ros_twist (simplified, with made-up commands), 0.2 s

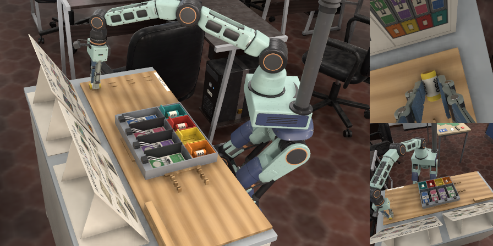R 730 -94 42, 10 4 -99, 40 -92 0, 24. Base. Camera 454 1570 1103, -6 -80 -60, -100 2 7

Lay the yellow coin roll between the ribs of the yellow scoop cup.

twist: {linear: {x: 0.000, y: 0.001, z: 0.100}, angular: {x: 0.00, y: 0.00, z: 0.00}}
gripper: {position: 0.015}
cmd_vel: {linear: {x: 0.000, y: 0.000}, angular: {z: 0.00}}
